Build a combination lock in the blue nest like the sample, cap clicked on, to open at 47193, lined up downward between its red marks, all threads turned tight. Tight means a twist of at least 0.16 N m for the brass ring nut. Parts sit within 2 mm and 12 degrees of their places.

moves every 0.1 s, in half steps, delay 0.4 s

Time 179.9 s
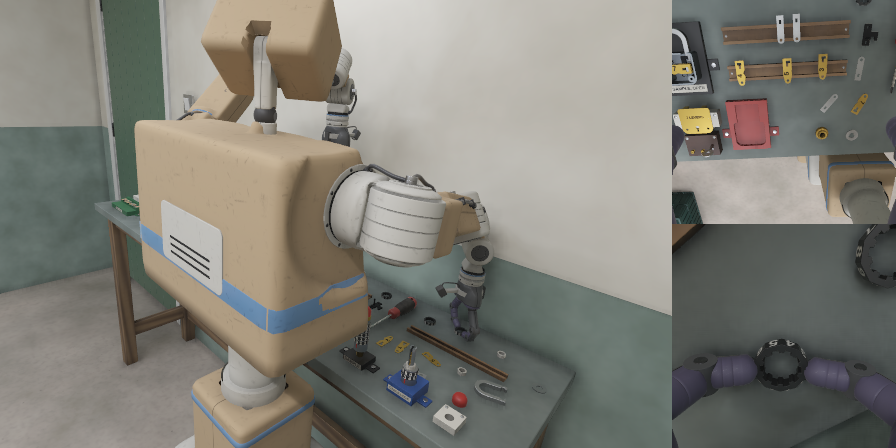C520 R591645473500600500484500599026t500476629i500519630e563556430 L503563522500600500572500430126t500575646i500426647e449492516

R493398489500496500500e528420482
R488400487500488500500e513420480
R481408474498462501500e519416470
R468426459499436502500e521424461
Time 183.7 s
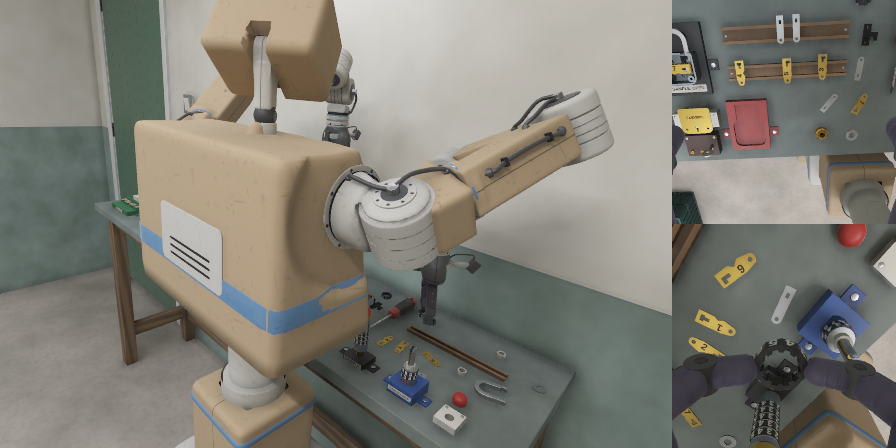C520 R555609431500600500486500401026t500476630i500519630e584509397 L503563522500600500572500430126t500575646i500426647e449492516

B479494500
hold
hold
hold
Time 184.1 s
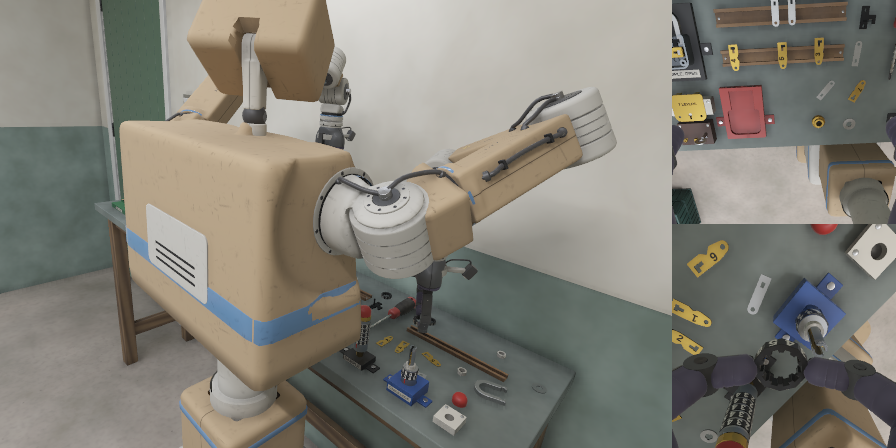C520 R549609421500600500487500401026t500476630i500519630e579509387 L498562513500600500572500430126t500575646i500426647e443491506

hold
hold
hold
hold
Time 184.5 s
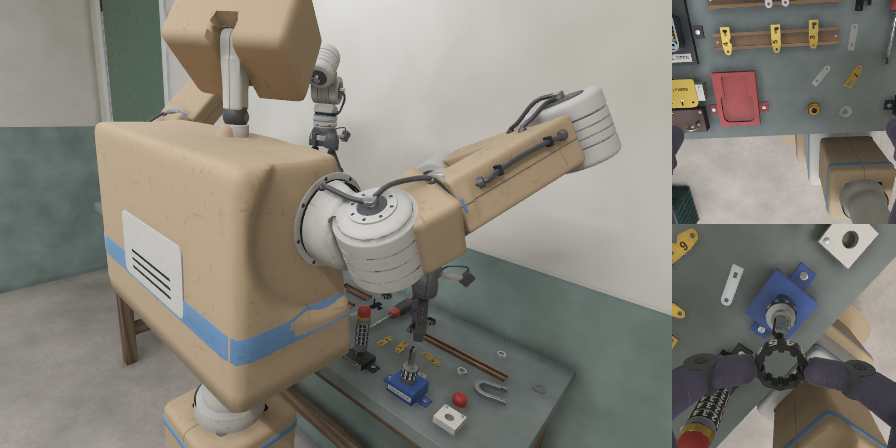C520 R547610416500600500486500401026t500476630i500519630e577510383 L496563508500600500572500430126t500575646i500426647e442492501

hold
hold
R498498499
hold
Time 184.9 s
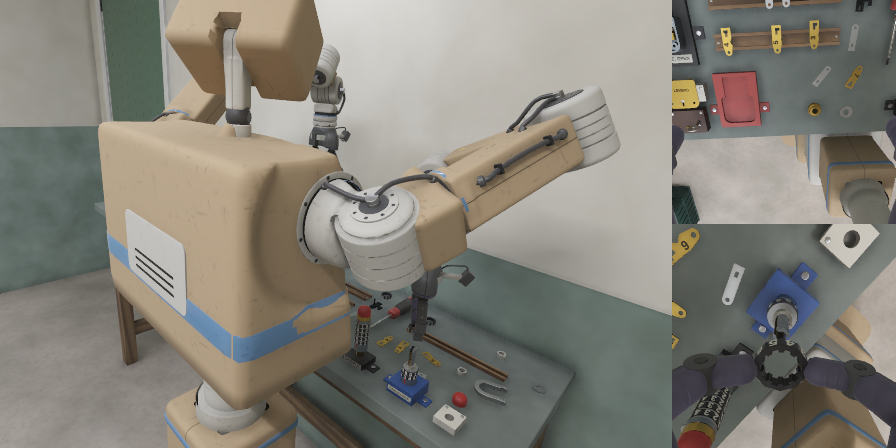C520 R547609416500600500486500401026t500476630i500519630e577509383 L495562507500600500572500430126t500575646i500426647e441492501

R497500497
R497504497
hold
hold
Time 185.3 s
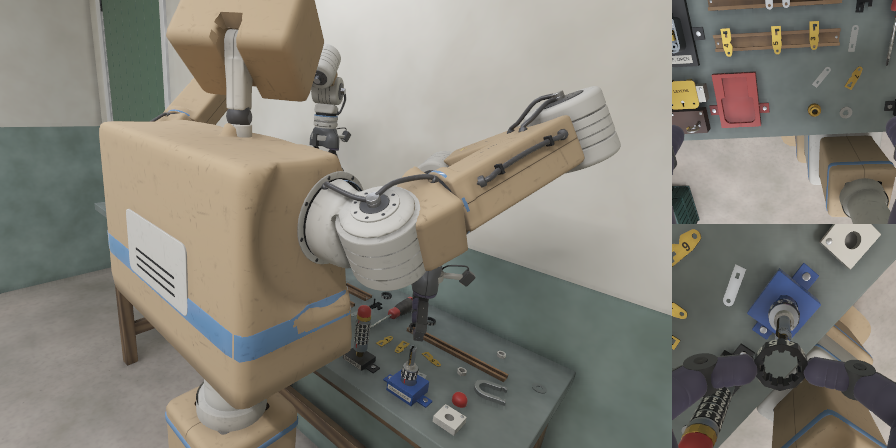C520 R547609416500600500486500401026t500476630i500519630e577509383 L496563508500600500572500430126t500575646i500426647e442492501

hold
Rt500503500i500495498
hold
hold
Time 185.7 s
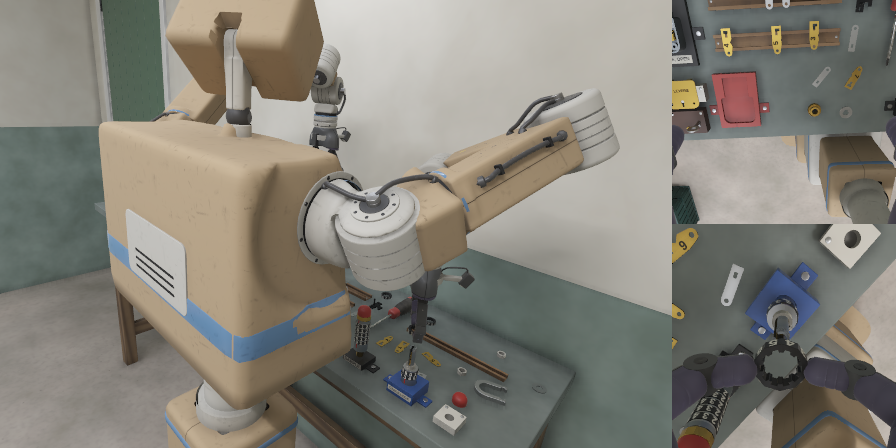C520 R547610416500600500486500401026t500476630i500519630e577510383 L496563508500600500572500430126t500575646i500426647e442492501

hold
R498512499
R498530499
R498542499
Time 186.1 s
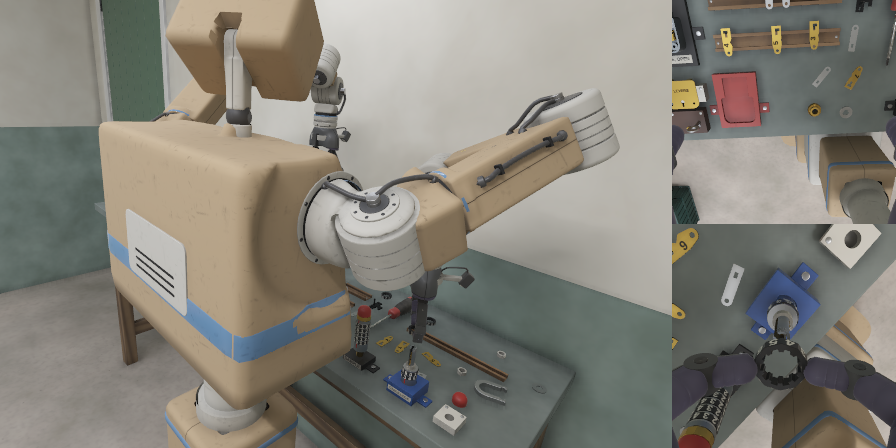C520 R547610416500600500486500401026t500476630i500519630e577510383 L496563508500600500572500430126t500575646i500426647e442492501

R499546496
R499540496
R498530499
R498516499
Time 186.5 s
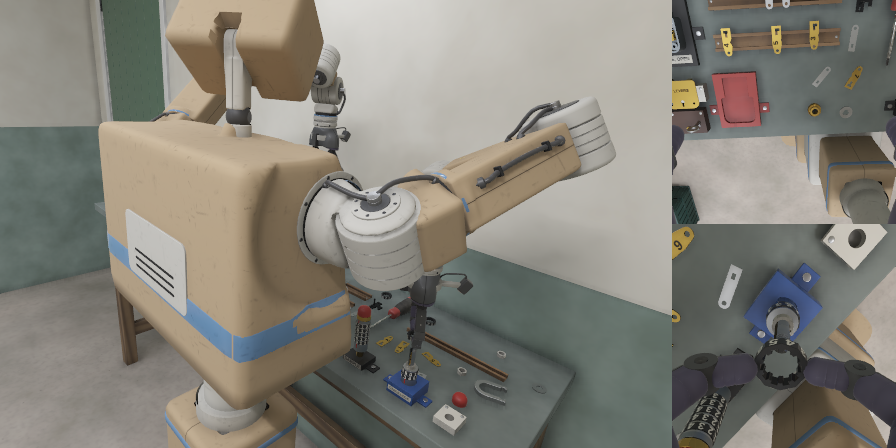C520 R547615416500600500486500401026t500476631i500519630e578512384 L496563508500600500572500430126t500575646i500426647e442492501

R498504499500502500500
hold
hold
hold
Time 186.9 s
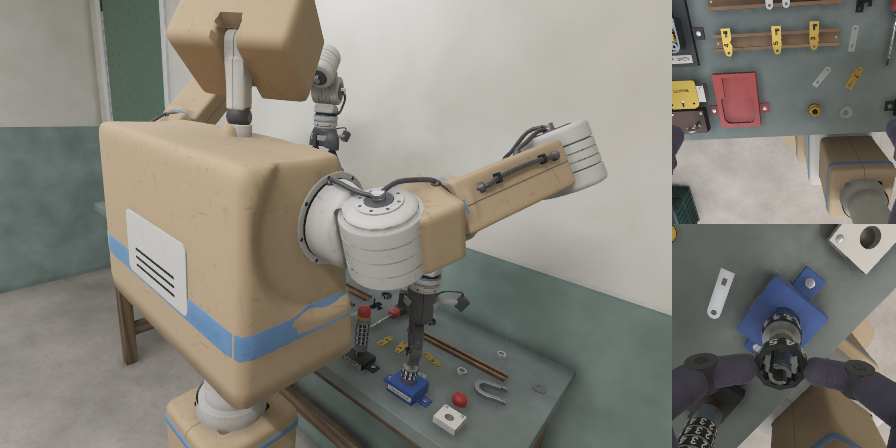C520 R547623416500600500487500401026t500476631i500519630e579520388 L496563508500600500572500430126t500575646i500426647e442492501

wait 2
R500508500494500510500
R501518502490500517500
R502520499491500515500
R500516500496500507500
R498508499
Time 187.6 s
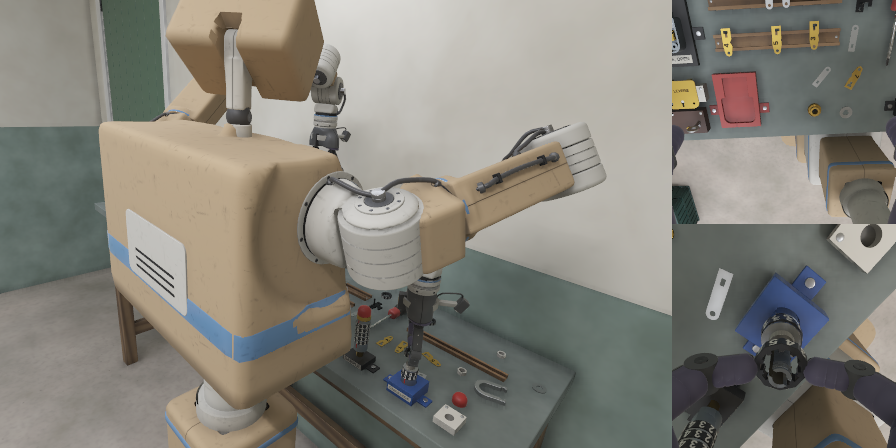C520 R547623416500600500486500401026t500476631i500519630e579520388 L496563508500600500572500430126t500575646i500426647e442492501

R497502497
R495498495
R495498495
hold
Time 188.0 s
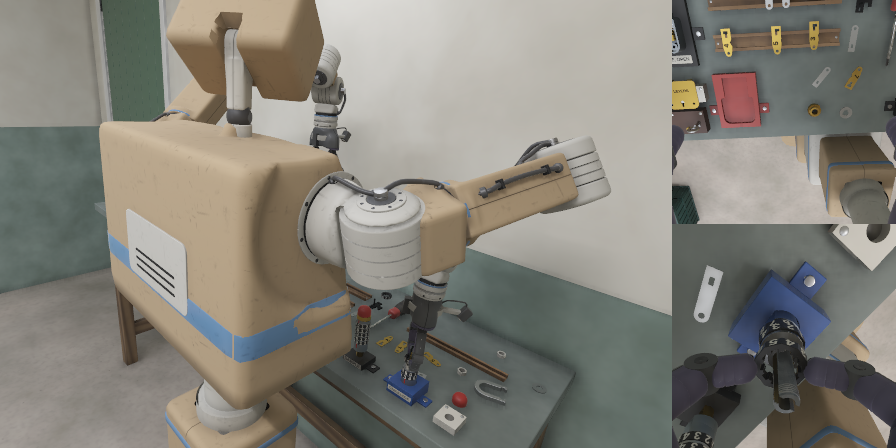C520 R547627416490599494486493401026t500476631i500519630e581525387 L496563508500600500572500430126t500575646i500426647e442492501

R497498497
R497500497
R497502497
R499502498498500501500
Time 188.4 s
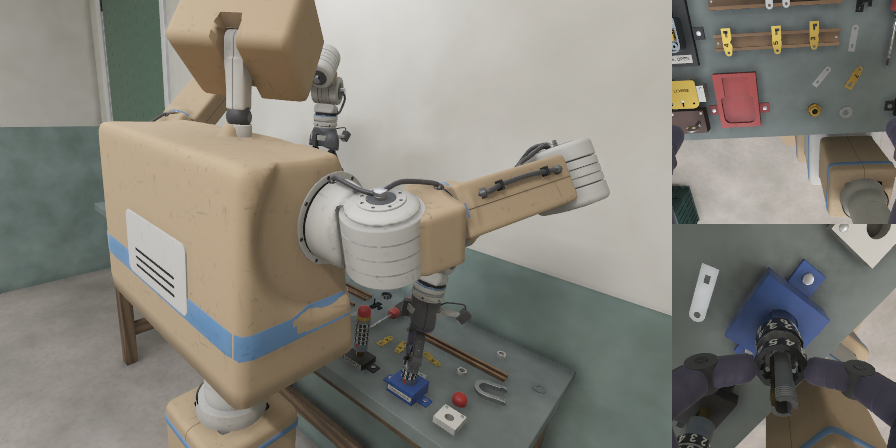C520 R547628416490599494486493401026t500476631i500519630e581525387 L496563508500600500572500430126t500575646i500426647e442492501

R499502498
hold
hold
R498498499
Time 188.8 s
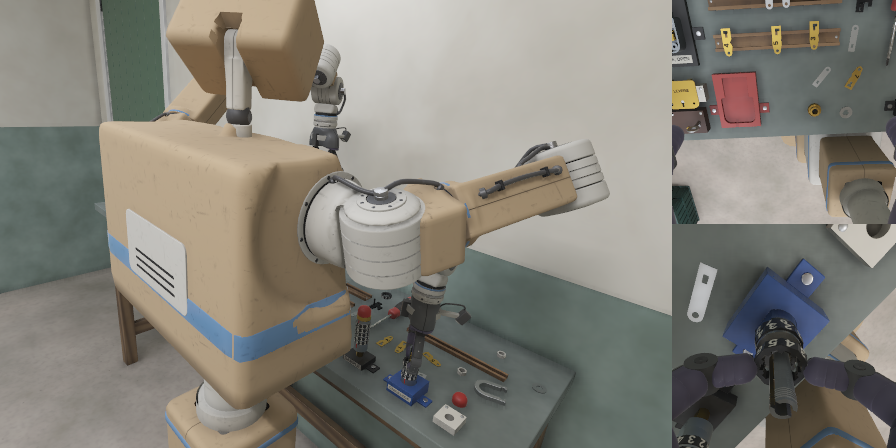C520 R547628416490599494486493401026t500476631i500519630e581526387 L496563508500600500572500430126t500575646i500426647e442492501

hold
R498498499504500499500
R499500498514496496500t500504498i500496498
R499502498521494492500e509500481
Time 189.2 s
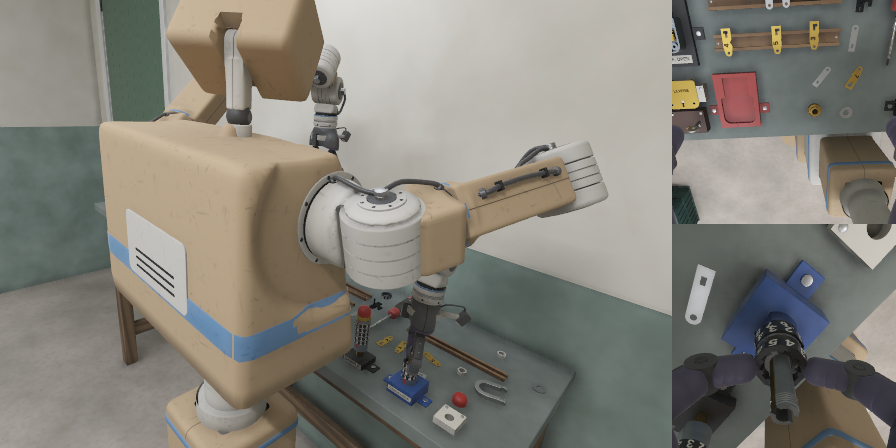C520 R547629416490599493486492401026t500476631i500519630e581526387 L496563508500600500572500430126t500575646i500426647e442492501

R499502498515494494500
R500502500506494498500
hold
hold
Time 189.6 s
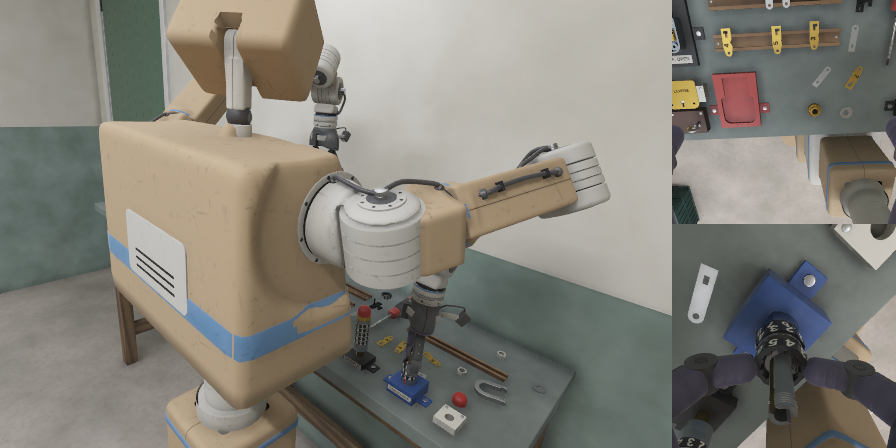C520 R547629416491600497487496401026t500476631i500519630e582526386 L496563508500600500572500430126t500575646i500426647e442492501

hold
hold
hold
Rt500503499
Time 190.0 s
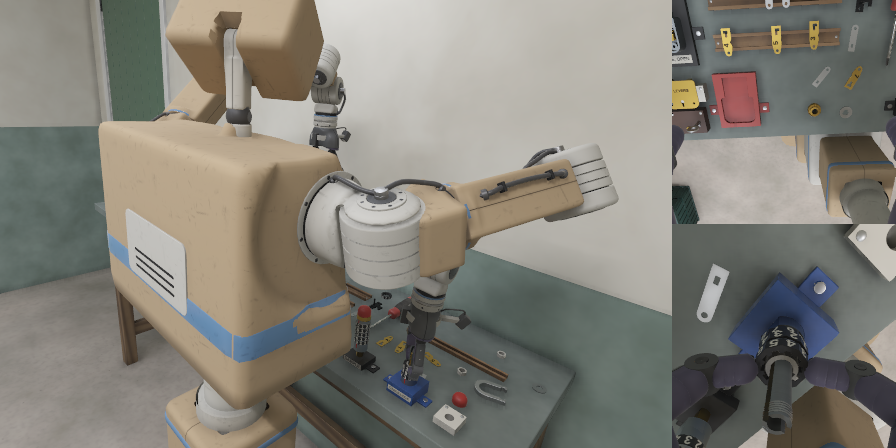C520 R547630416493600503491503400026t500477630i500520630e583527384 L496563508500600500572500430126t500575646i500426647e442492501

Rt500501499i500498499
Rt500499500i500501500
Rt500497500i500503500
Rt500496500i500504500
hold
Rt500499500i500503500
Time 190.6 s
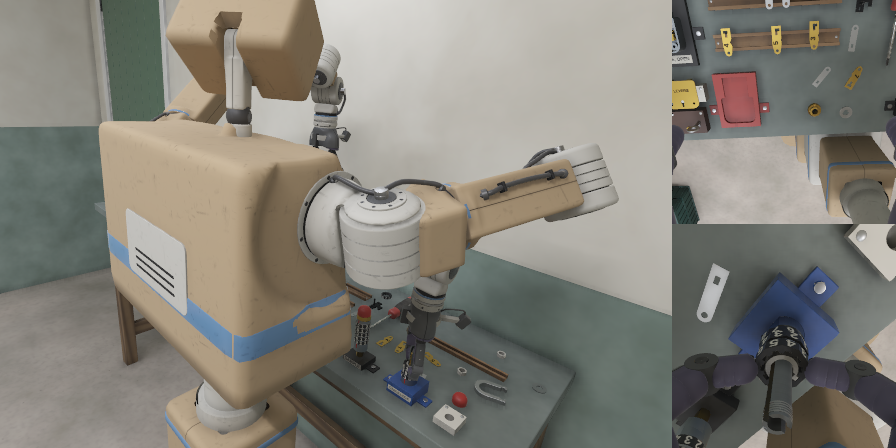C520 R547630416493600503491503400026t500477630i500520630e583527384 L496563508500600500572500430126t500575646i500426647e442492501

Rt500501500
hold
hold
hold
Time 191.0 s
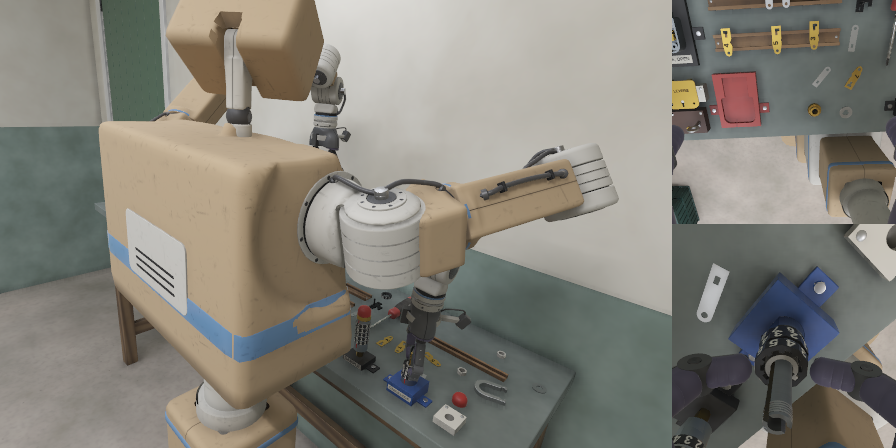C520 R547630416493600503491503400034t500472630i500524630e583527384 L496563508500600500572500430126t500575646i500426647e442492501

R498476499t500501500
R498452499
R500426500
R508414500
R540424504499500498500
R576440507e497462451
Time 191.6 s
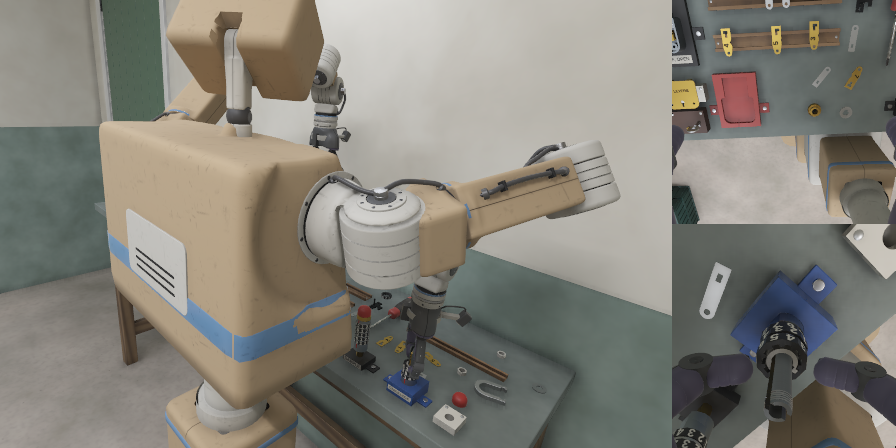C520 R547627416493600504491503400034t500474630i500525630e582525384 L496563508500600500572500430126t500575646i500426647e442492501

R606466511497500497500
R619488512e512514474
R627496512499500496500e513526486
R627498512498500494500e510526499
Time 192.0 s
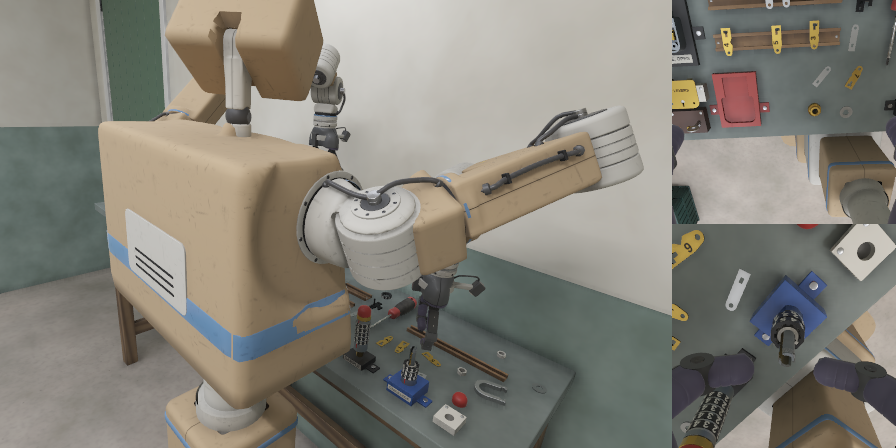C520 R553611417494600504491503400034t500475630i500525630e582514376 L495563508500600500572500430126t500575646i500426647e442492501

R623498513e507526517
R623500513498500494500e500522533
R623504513498500492500e497528550
R617512512e494540564
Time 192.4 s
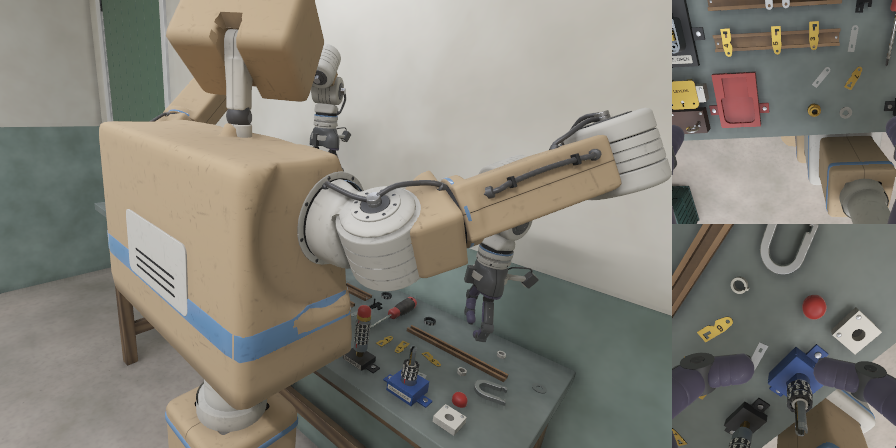C520 R579609420495600502491502400034t500475630i500525630e584514369 L496563508500600500572500430126t500575646i500426647e442492501

R600540509498500494500
R570568508498498494500
R539586506e493584553
R513586503e492584533
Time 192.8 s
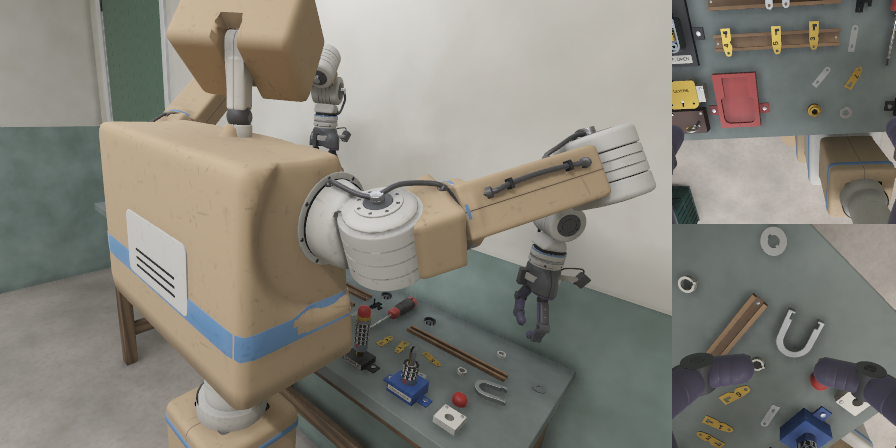C520 R606609423498600501491501400034t500475630i500525630e584519374 L496563508500600500572500430126t500575646i500426647e442492501

R499574498
R497550497
R496524499
R496506499
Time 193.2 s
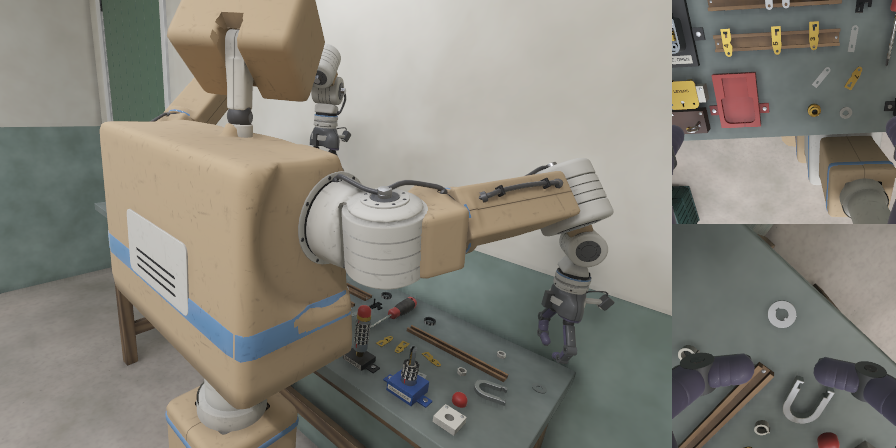C520 R619624424499600500491500400034t500475630i500525630e583532386 L496563508500600500572500430126t500575646i500426647e441492501

hold
hold
hold
hold
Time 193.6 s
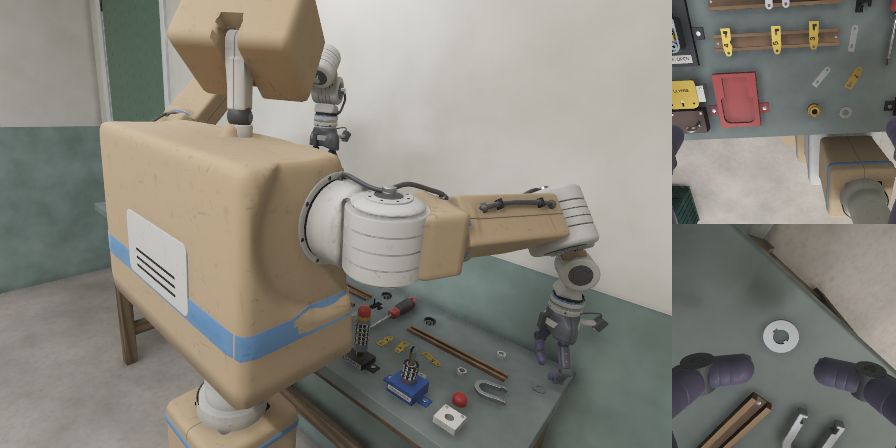C520 R620633424500600500492500400034t500475630i500525630e582541388 L496563508500600500572500430126t500575646i500426647e441492501

hold
R493496498
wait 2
R495496495
hold
R495500497i500499500
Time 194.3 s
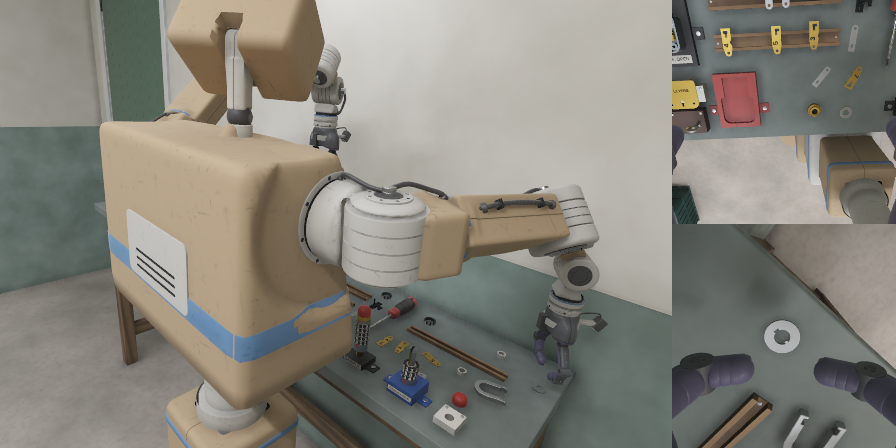C520 R620633424500600500492500400034t500475630i500525630e582541388 L496563508500600500572500430126t500575646i500426647e441492501

R496516499
R494536500
R494542500
R494540500
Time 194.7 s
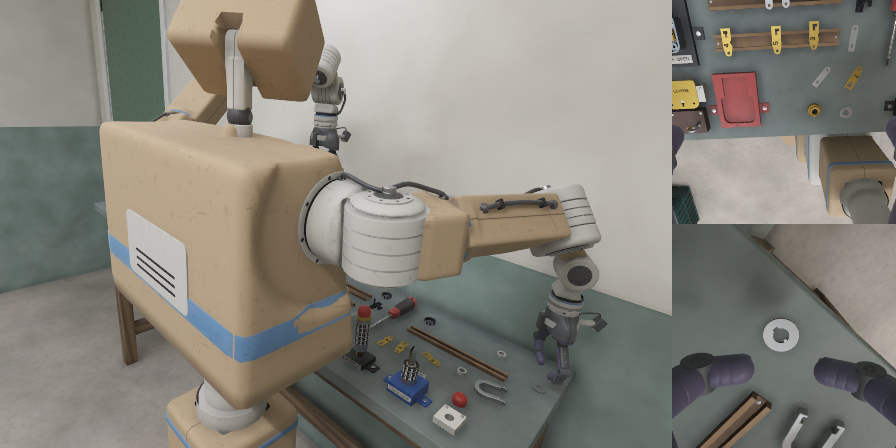C520 R619633424500600500492500400034t500475630i500525630e583541387 L496563508500600500572500430126t500575646i500426647e441492501

R495530497
R495516497
R495504497
hold
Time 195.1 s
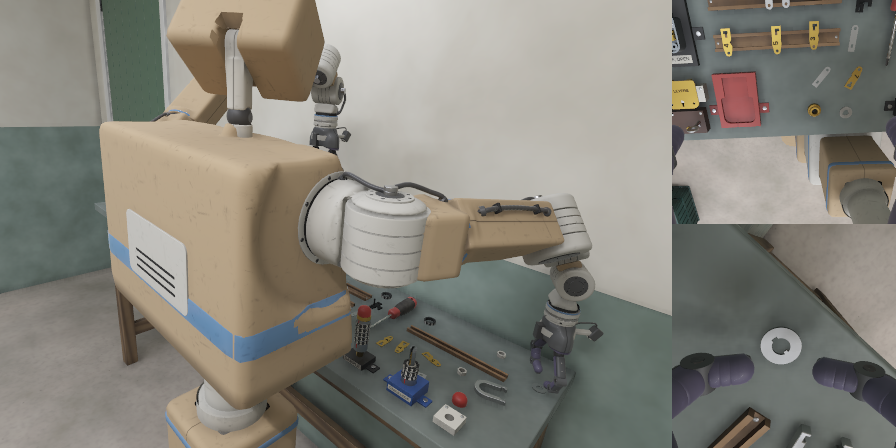C520 R619640424500600500492500400033t500475630i500524630e581546389 L496563508500600500572500430126t500575646i500426647e441492501

hold
Rt500505500i500495500
hold
hold
